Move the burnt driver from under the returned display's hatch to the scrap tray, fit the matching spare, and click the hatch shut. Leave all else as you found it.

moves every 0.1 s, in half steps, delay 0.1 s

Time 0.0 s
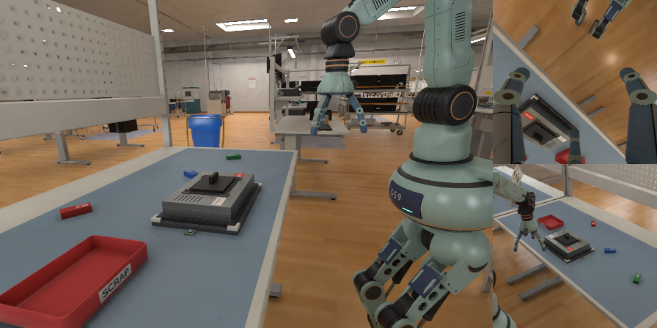C515 R561529431500600500513500401142t500418647i571541647m429541647e635424448

hold
B503501499
B511504497
B521508493
B532512490
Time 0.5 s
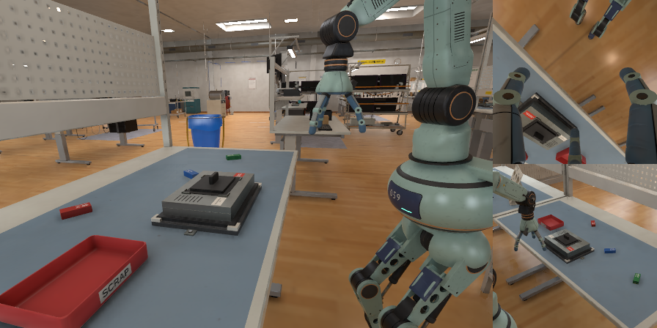C515 R556529430499600500512500401142t500418647i571541647m429541647e631424446

B542516487
B549519484
B555521482
B559522481
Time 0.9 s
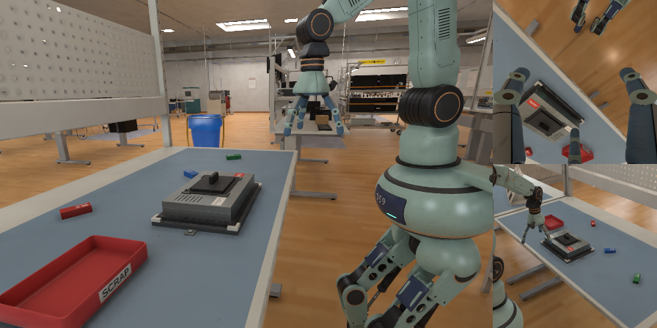C515 R534529423499600500507500400142t500418647i571541647m429541647e612424437

B562523481
B561523481
B560522481
B556521482
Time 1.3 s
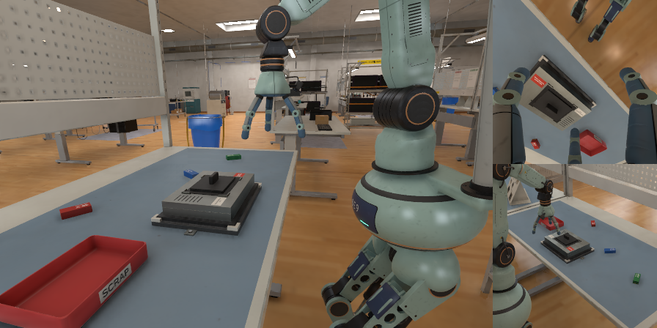C515 R507529416500600500501500400142t500418647i571541647m429541647e586424425

B550518484
B543516486
B534513489
B524509492
